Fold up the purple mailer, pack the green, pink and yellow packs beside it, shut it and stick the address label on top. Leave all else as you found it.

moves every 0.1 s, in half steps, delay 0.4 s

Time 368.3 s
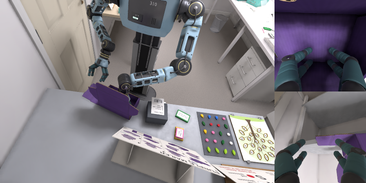C554 R449688407467571438588500453075t518455631i519546631m481545631r481455631e434631507 L493696353493599485591500459040t519528631i519472631m481472631r481528631e569629383

Li500496502
hold
R500508500495500503500 Lt500496500
R501518503489502507500
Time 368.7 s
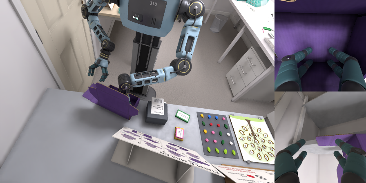C554 R449688407467572438588500453075t518455631i519546631m481545631r481455631e429630504 L493696353493599485591500458040t519528631i519472631m481472631r481528631e569629383

R499536508479502512500t500499500m500501500r500499500
R500552513470502516500
R501564515462500519500t500498500i500501500m500502500
R503570518462500521500t501500500m500501500
R505568516462498521500t500499500i500502500m500502500r500499500 Li500495501
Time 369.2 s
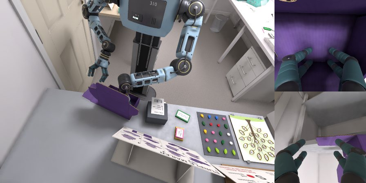C554 R449690407465569436588500453075t518455631i519546631m481545631r481455631e430630505 L493696353493599485591500459040t519528631i519472631m481472631r481528631e569629383

R505564516464498520500i500501500m500501500
R504558514467498517500t500499500i500502500r500498500
R503552511470498514500m500501500
R499542502475500513500r500499500
